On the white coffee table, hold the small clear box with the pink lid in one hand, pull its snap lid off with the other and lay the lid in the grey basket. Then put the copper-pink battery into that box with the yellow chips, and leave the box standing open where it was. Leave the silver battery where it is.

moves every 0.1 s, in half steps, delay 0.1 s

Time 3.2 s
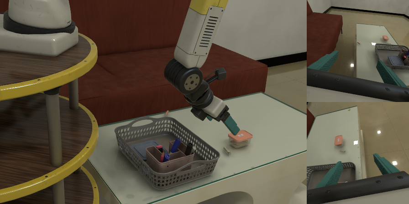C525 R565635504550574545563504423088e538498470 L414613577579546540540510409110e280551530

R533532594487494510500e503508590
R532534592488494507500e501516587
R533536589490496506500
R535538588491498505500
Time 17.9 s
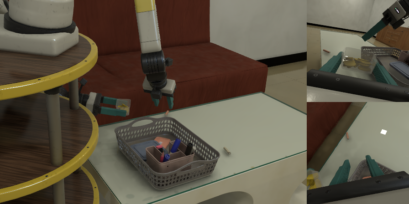C525 R522659589519581555595500468038e485520565 L484666587599514503503500400080e376580574

R509510603502496499500e486514508
R509520601e493530504
R509534596500498500500e497546502
R509548587500498500500
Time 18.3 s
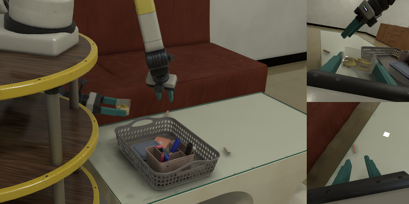C525 R524664611517581556596500471038e484526566 L484666587599514503503500400080e376580574

R508556578502498499500
R506550559
R504540539
R502520520
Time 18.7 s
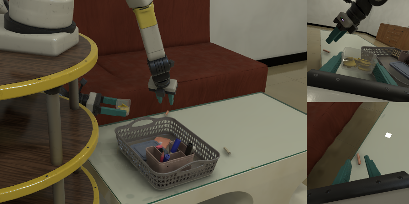C525 R525675626517581557596500472038e485539564 L484666588599514503503500400080e376580574

hold
R499498498
hold
R500502500
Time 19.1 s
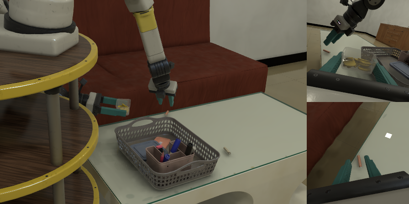C525 R525676626517581557596500471038e485541564 L484666588599514503503500400080e376580574

R503522510
R506540518
R506542518500500500500
R505534516
